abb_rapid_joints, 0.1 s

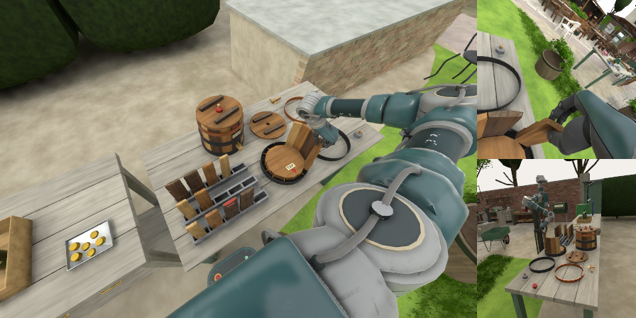R joints 71 85 -102 93 -115 91 -29, 309 -575 247, -2 -2 -100, -72 -69 3, 8, tips 15 33 124, 25 56 125, 6 57 126, -10 42 56, -22 41 51. Torso joints 899. Base. Head -31 58. Camera 111 -44 836, 45 -27 -85, -52 -85 0
MoveAbsJ [70.7,85.3,-102.3,92.6,-115.0,91.5,-29.4], vmax, fine, tool0;
g_MoveTo 8.4;
Set_thumb [15.1,33.3,124.0];
Set_index [24.9,56.3,125.4];
Set_middle [6.3,57.1,125.6];
Set_ring [-10.1,42.0,56.2];
Set_little [-21.8,41.4,50.8];
Set_torso [898.7];
Set_base [0.0,0.0,0.0];
Set_head [-31.4,57.8];

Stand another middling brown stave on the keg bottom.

MoveAbsJ [69.5,84.8,-102.7,89.6,-117.7,87.7,-33.6], vmax, fine, tool0;
g_MoveTo 0.0;
Set_thumb [18.0,56.8,114.5];
Set_index [21.7,43.9,120.5];
Set_middle [5.6,46.2,119.2];
Set_ring [-10.6,41.5,56.9];
Set_little [-21.4,41.4,50.8];
Set_base [0.0,-0.1,0.0];
